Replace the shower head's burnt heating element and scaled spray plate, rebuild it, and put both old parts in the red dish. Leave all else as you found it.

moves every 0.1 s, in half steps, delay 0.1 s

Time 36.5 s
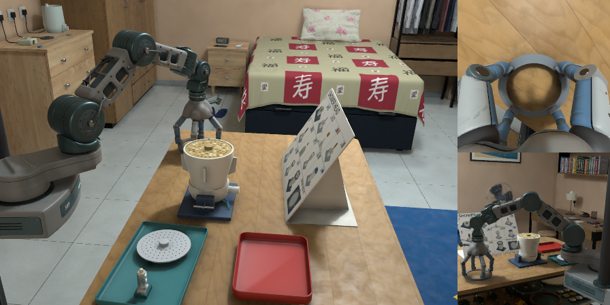C524 R472658625500600500490500401127t500428658i573500658m500573658r427500658e431564573

hold
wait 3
R501500498
hold
hold
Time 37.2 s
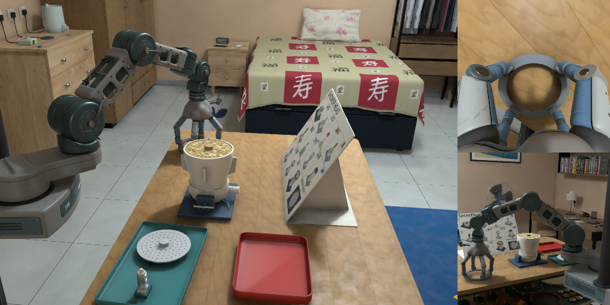C524 R473658625500600500490500401127t500428658i573500658m500573658r427500658e432564573

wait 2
R498502500
R498508500
R498512500
R500512500
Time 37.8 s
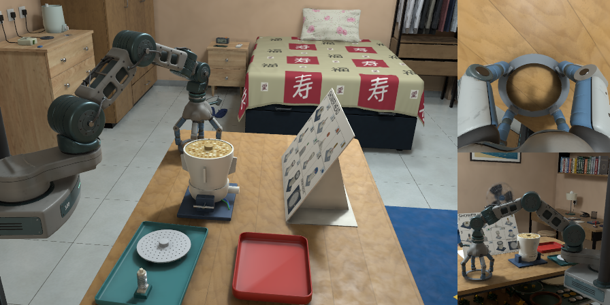C524 R472660625500600500490500401127t500428658i573500658m500573658r427500658e432565573

R500510500
R500508500
hold
hold
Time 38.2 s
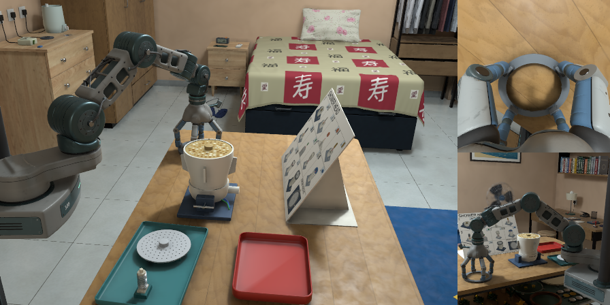C524 R472661625500600500490500401127t500428658i573500658m500573658r427500658e432565574

Rt500530498i455500495m500455495r545500495
R500498498t500510501i485500501m500484501r515500501
Rt500499500i501500500m500501500r499500500
R502496500t500497500i503500500m500503500r497500500
R502486500t500496500i505500500m500505500r495500500
R500474498t500486500i514500500m500514500r486500500
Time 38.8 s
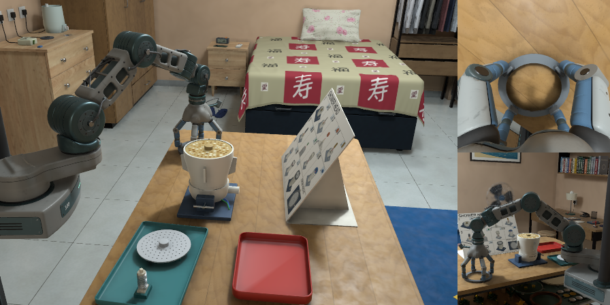C524 R473661625500600500490500401133t500424657i576500658m500576658r424500658e432565573

R501454494
R503438485t500492499i507500499m500507499r493500499e495474472
R507428463500502500500t500499500
R510424438500504500500
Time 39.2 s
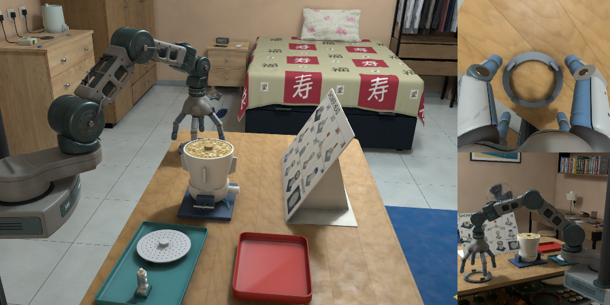C524 R473650623500600500490500401158t500412657i588500658m500588658r412500658e430559568

R510424423500506500500
R511428417500506500500
R512430415499508502500
R512428415499508502500
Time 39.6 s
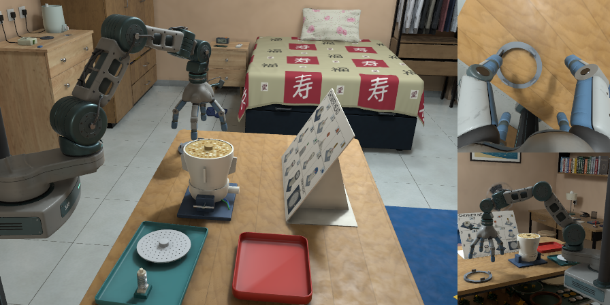C524 R475635607501600501486501401157t500412657i587500657m500588657r413500657e427548553

R513428417498508500500
R512430415498508500500
R514432412499508502500
R515438410499506502500
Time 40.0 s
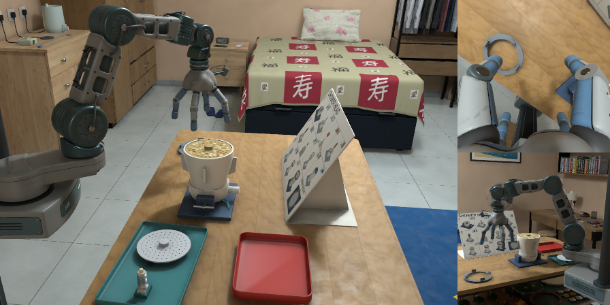C524 R478620589501600501480501402157t500412658i587500657m500588657r413500657e423542540

R515456402499506502500
R516474395498508500500
R517488391498508500500
R517496391498508500500
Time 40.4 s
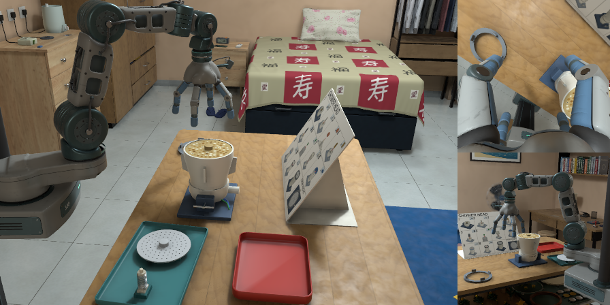C524 R481611568501600501475501403157t500412658i587500657m500588657r413500657e420539527

R517500391498508500500
R517502391498508500500e495494446
R514506398499508502500
R513516408500506502500
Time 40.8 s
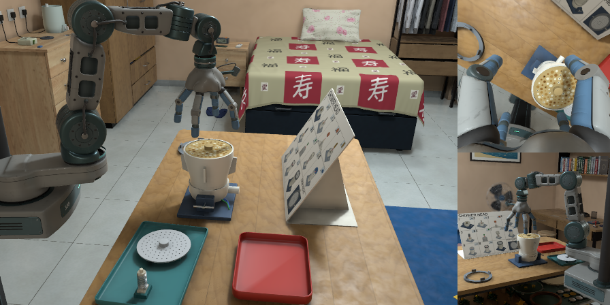C524 R484611545500600500469500405157t500412658i587500657m500588657r413500657e418538516

R508538440500504500500
R505558470498504500500
R502558491498504500500
R501544498
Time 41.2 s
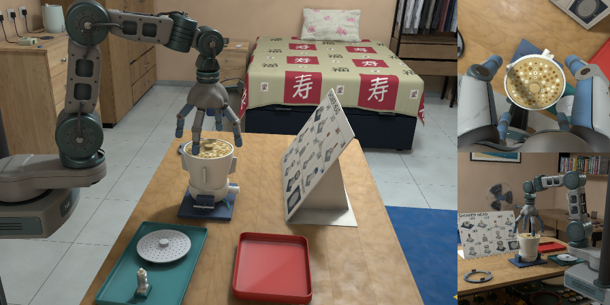C524 R486620534499600500466500406157t500412658i587500657m500588657r413500657e420538513

R500526500
R500514500
R500506502
hold
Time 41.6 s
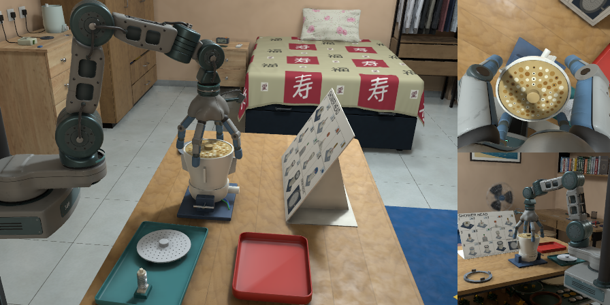C524 R486626534499600500466500406157t500412658i587500657m500588657r413500657e421538514

hold
Rt500506500i493500500m500493500r506500500
Rt500512500i487500500m500487500r513500500
Rt500512500i488500500m500488500r512500500
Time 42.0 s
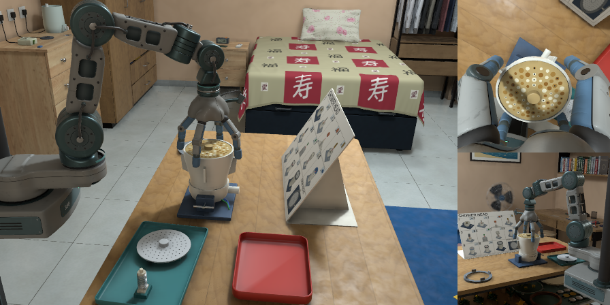C524 R486626534500600500466500406144t500419658i581500658m500581657r418500658e421538514

Rt500501501i497500501m500497501r503500501
Rt500507501i487500502m500487502r513500502
Rt500517502i473500502m500473502r527500502
R500500500500496500500t500523501i464500500m500464500r536500500
R500500500500476500500
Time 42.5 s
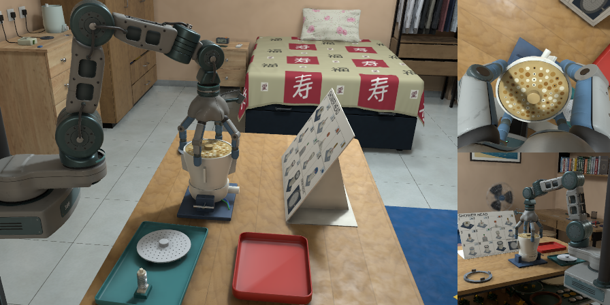C524 R486626534500600500466500406134t500424658i576500658m500576658r424500658e421538514

R500500500500452500500
R500500500500424500500m500465500
R500500500500402500500
R500500500500392500500
